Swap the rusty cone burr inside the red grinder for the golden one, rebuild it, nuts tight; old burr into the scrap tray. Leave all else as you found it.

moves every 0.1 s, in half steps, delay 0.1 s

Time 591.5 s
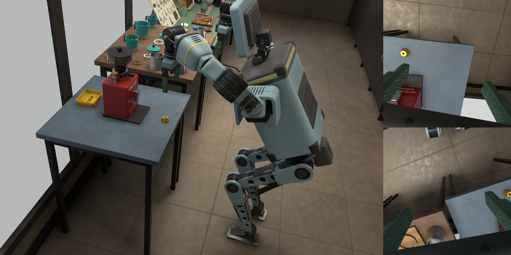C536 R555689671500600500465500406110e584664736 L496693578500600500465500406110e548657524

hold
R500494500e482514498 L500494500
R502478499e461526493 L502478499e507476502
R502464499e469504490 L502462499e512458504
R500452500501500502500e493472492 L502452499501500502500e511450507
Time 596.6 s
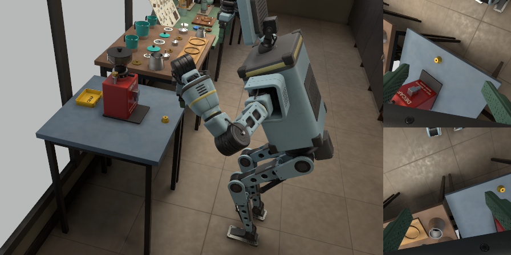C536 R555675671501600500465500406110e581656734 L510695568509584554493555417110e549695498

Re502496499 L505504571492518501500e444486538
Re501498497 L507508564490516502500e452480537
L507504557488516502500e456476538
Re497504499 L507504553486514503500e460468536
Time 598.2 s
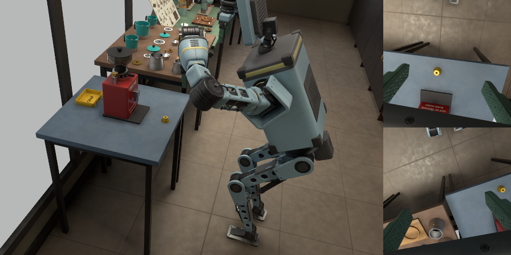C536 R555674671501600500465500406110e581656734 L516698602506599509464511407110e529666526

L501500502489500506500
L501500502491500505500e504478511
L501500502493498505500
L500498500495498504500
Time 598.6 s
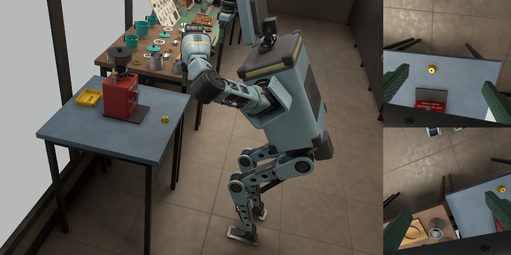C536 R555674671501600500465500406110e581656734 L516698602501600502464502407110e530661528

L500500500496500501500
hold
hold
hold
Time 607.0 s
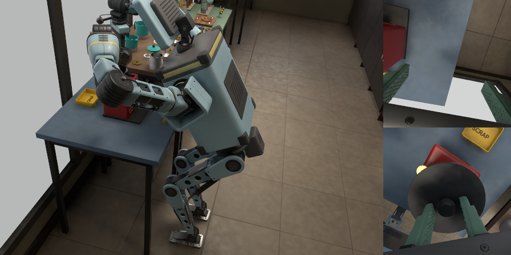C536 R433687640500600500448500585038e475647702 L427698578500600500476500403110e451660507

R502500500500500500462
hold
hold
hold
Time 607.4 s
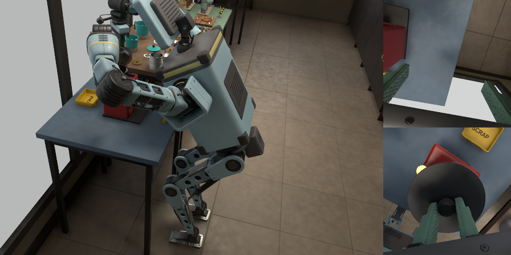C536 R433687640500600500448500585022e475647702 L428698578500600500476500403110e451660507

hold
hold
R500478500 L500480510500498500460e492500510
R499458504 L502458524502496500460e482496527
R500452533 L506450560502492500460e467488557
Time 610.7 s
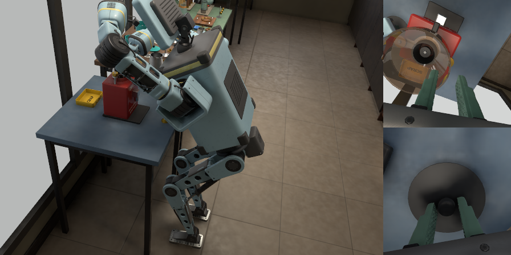C536 R433769686500600500448500585038e483691741 L433684625500600501496501400028e441648550

R500500500 L500534498e481526496
L500538498
L500536500
L500526500
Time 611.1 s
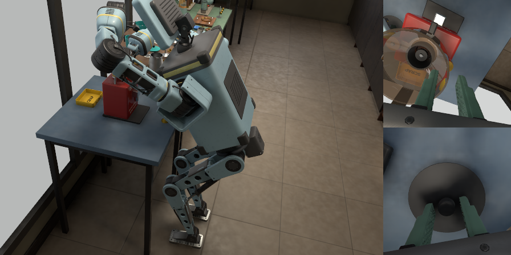C536 R433769686500600500448500585038e483691741 L433692624500600501496501400028e438652549

L500516500
L500508500
hold
hold
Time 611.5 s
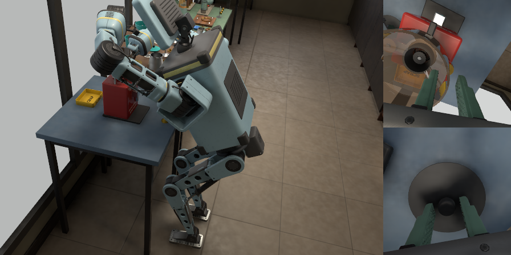C536 R433769686500600500448500585038e483691741 L432694624500600501496501400028e437653549

L500500500500500498472
hold
hold
hold
hold
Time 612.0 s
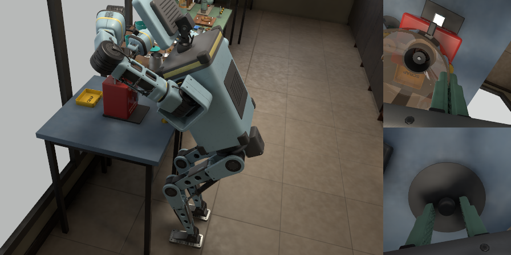C536 R433769686500600500448500585038e483691741 L432694624501600500496500400001e437654549

hold
R500480500 L500478500
R500456500 L500454500
R500436500 L502440500
R500422500500506500500 L502440491e519474502
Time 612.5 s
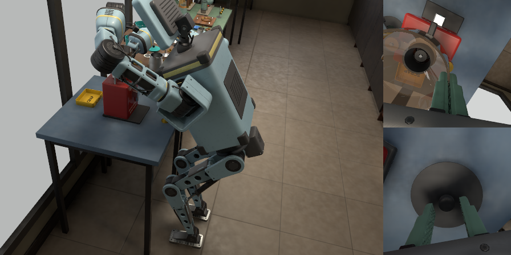C536 R433763686500600500448500585038e484688741 L432688624501600500496500400001e439651550

R499406502500542500500e512450499 L504454439e518484448
R500396500500582498500e513440495 L509476383e515504393
R501396496501602498500 L509492360e519518374
R501402494501606498500 L509504368
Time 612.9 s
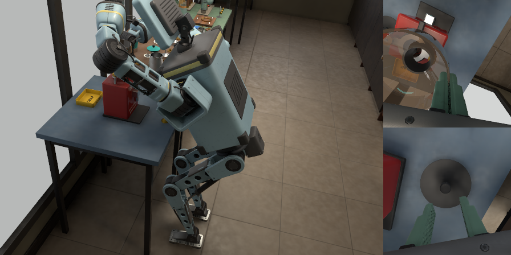C536 R433742686500600500486500599038e487676741 L434680608500600500496500400001e443650532

R500408492500606500500 L511526382
R500414484500606500500 L508554395
R501418471500606498500e501440469 L505588427
R503422460500606498500e499434461 L503614460e505556445
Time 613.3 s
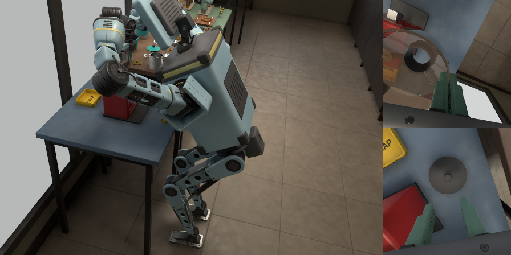C536 R434722683500600500561500579038e488664736 L436688583500600501496501400001e447662510

R506428447500606498500e495436454 L501626487e498552466
R508440432500604498500e491440445 L501626498e491552480
R509454416500602498500e486442433 L502628500e488554484
R509466407500594500500 L500626498e489552488
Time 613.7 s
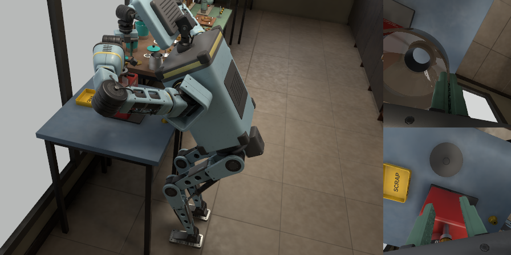C536 R435707670500600500599500512038e487651724 L436716580500600500497500400001e445673505

R508482422500570500500e480472443 L500624500
R505494445500544500500e477496466 L502620500
R504500472500522498500e484504485 L502600501
L500576502
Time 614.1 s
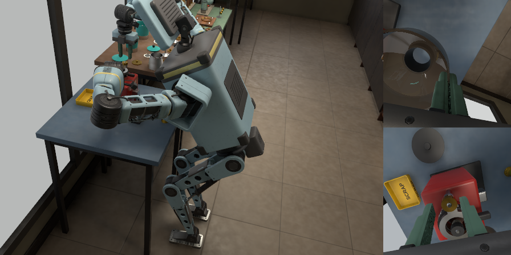C536 R436703654500600501594500467038e483647715 L436743580500600500497500400001e442684504

L500554500
L500536500
L500516500
L500504500
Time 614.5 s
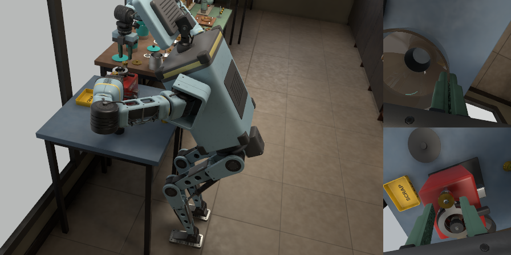C536 R436703654501600500594499466038e483647715 L436753580500600500497500400001e441688504

hold
hold
R498514499 L500502500500500500527
R498528499
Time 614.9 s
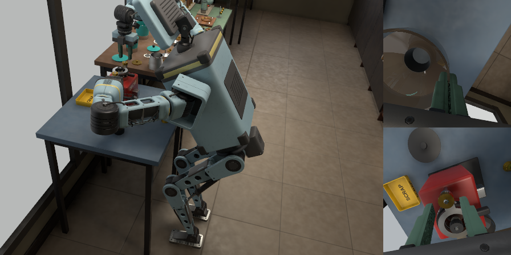C536 R436705654501600500594499466038e482648716 L436754580500600500497500400011e442688504

R498532499
R500528500
R500518500
R500510500500500502462
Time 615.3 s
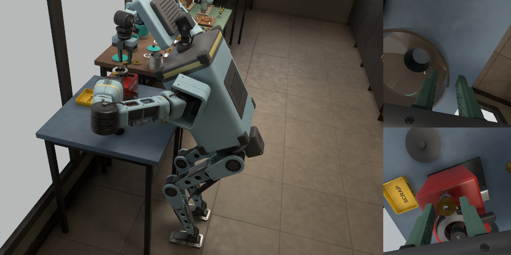C536 R436710654501600500594499466038e481650716 L436754580500600500497500400028e442688504

hold
hold
hold
R502500500500492498500
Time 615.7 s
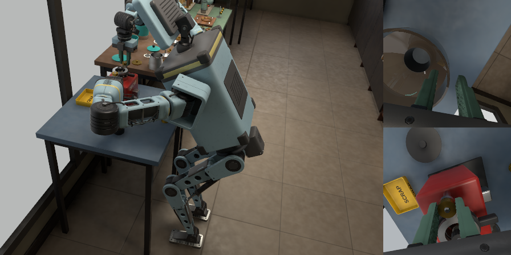C536 R436711654500600501594500466025e481650716 L436754580500600500497500400028e441688504

R502500500500450500500
R502500500498404500500e478546520 L500496500
R502500500498384500500 L500478500
R502500500500380500500 L502456500
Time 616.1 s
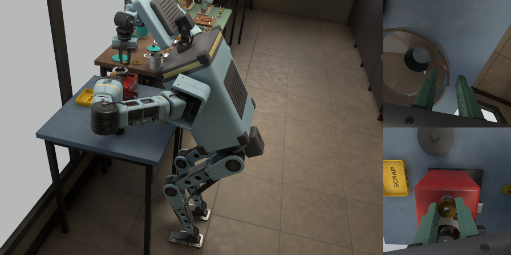C536 R436711654500600500597500523025e477657719 L436752580500600500497500400028e442688504

R502500500500380500500 L502442500
R502498500500380500500 L500438500500508500511
R502498500500380500500 L498442500500548500500e506472501
R502498500500380500500 L496450499500590500500
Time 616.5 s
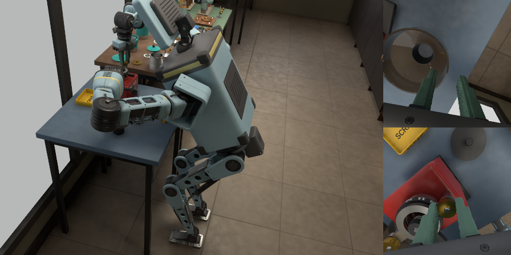C536 R436711654500600500543500590025e474664720 L436739580500600501482501402039e443682504

R502498500500380500500 L496454499500608500500
R502498500500378502500e491526504 L494458499500612498500
R502498501500378502500 L491462498498614499500e499492502
R502498501500380500500 L491464498498614500500e498492507
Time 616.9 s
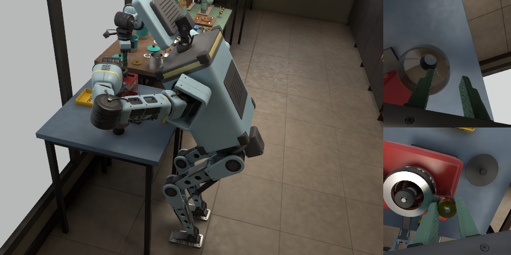C536 R436711654500600500455500590025e471670721 L434730580501600500415501447039e443681504

R502498501500380500500 L489466498500612500500e499496502
R500498502500380500500 L489468498500614500500e499498502
R500498502500380502500 L487468497500614500500e499498502
R500498502500380502500 L485468497500614500500e497502503
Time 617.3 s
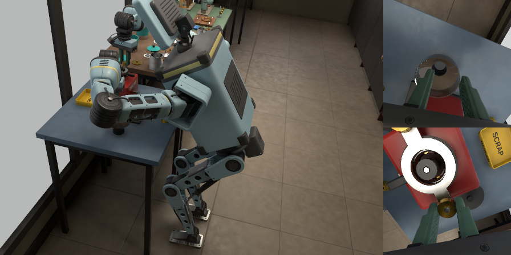C536 R436711654500600500402500521025e469675721 L432722579500600500404500529039e443680505

R500498502500380502500 L483468498500612500500e495502505
R500498502500382502500 L483470498500612500500e495502505
R500498502500384502500 L483470496500610500500e496500507
R499498502501386504500 L481470496500610500500e495502505
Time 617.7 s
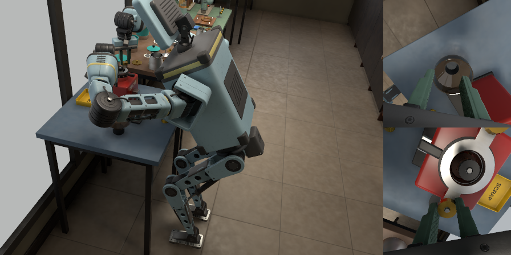C536 R436711654501600500422501437025e467680720 L428716578500600500458500591039e442680506

R499498502501386504500 L479470497500608500500e494502508
R499498502500386502500 L476470495498606500500e491502513
R499498502500386502500 L474468496498608500500e491500513
R499498502500388502500 L472466496500606500500e492500510
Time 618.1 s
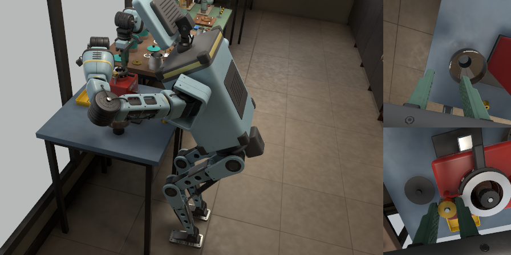C536 R436711654500600500496500400025e466684719 L423709577500600500537500593039e440681508

R498498500500386502500 L474468496500592500500e498486509
R498498500500384502500 L478474495500570500500e509468502
R498498500500416502500 L486484495500544500500e510470500
R498498500500464502500 L493494498
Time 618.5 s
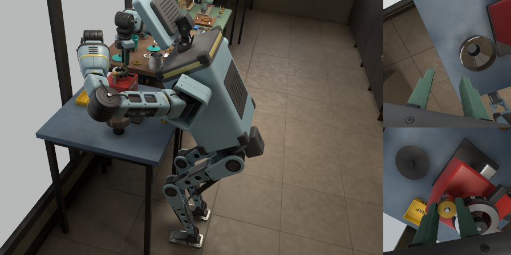C536 R436711654501600500567499426025e465687719 L418703577500600500579500561039e441676509

L498498500
L500500500500500500500
hold
R498498500500502502510
R498500500500536500508e505482505 Le500500500
